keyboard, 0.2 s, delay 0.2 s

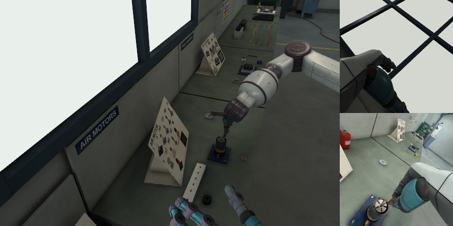R 282 822 1008, -1 100 7, 26 -7 96, 0, tips 21 46 153, 26 65 155, 9 56 78. L 65 401 281, -51 -17 84, 75 39 53, 119, tips 21 14 152, 30 -130 154, 6 -130 154. Base. Camera 1003, -1 58 82, 100 2 0

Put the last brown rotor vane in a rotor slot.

-
